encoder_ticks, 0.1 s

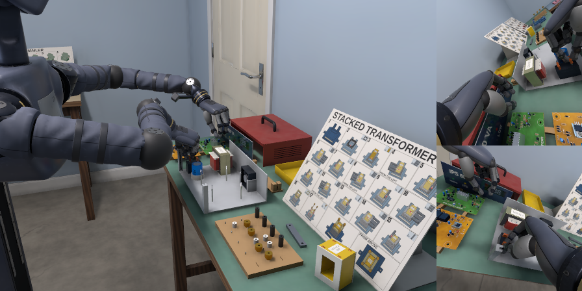R joints 76 -5 -92 95 34 -84 102, 467 195 887, 5 23 -97, 100 6 6, 0, tips 15 41 124, 17 54 125, 7 45 63, -10 43 56, -22 42 51. L joints 61 71 -68 87 128 -43 -59, 578 335 911, 22 -27 -94, -60 72 -34, 14, tips 15 -33 124, 24 -61 126, 6 -61 125, -10 -40 66, -21 -39 60. Torso joints 646. Base. Camera 477 -1007 1397, 7 93 -37, 100 -8 -2
2916,1996,1004,3129,2438,1087,3210,0,15,41,124,17,54,125,7,45,63,-10,43,56,-22,42,51,2747,2858,1270,3040,3500,1560,1379,14,15,-33,124,24,-61,126,6,-61,125,-10,-40,66,-21,-39,60,646,0,0,2048

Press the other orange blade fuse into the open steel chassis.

2914,1996,1004,3128,2437,1088,3210,0,21,66,112,22,28,112,7,45,63,-10,44,55,-21,42,51,2747,2857,1269,3040,3500,1560,1379,14,15,-33,124,24,-62,126,6,-61,126,-10,-40,67,-21,-38,60,646,0,0,2048
